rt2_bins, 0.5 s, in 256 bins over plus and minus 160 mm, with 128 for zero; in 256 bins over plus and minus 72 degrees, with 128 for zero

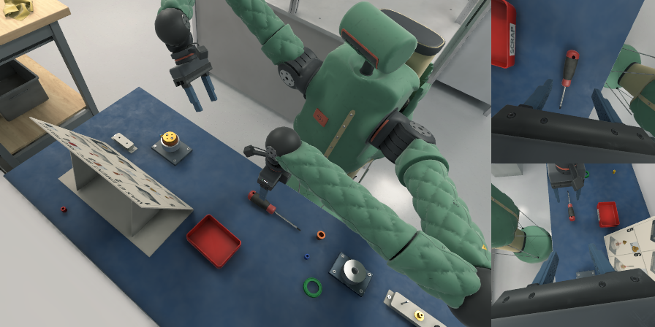R 553 -221 278, -1 59 -80, 96 23 16, 58. L 521 45 111, 0 0 -100, -98 -21 0, 75. Base. Camera 936 282 900, -43 -36 -82, -73 68 8

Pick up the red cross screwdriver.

0 125 196 139 138 145 110 120 128 128 128 128 128 128 81 128 128 128
